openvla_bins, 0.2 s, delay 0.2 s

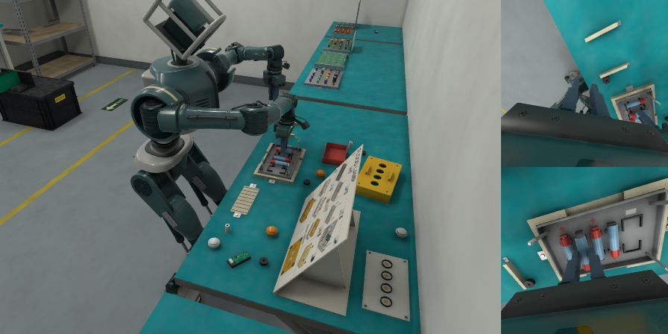R 137 -76 1465, -1 82 58, -34 54 -77, 17. L 104 -314 1635, -1 83 56, 55 47 -69, 22. Base. Camera 826, 2 -82 -57

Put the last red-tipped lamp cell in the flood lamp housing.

128 128 128 128 128 128 0 128 128 128 128 128 128 50 128 128 128
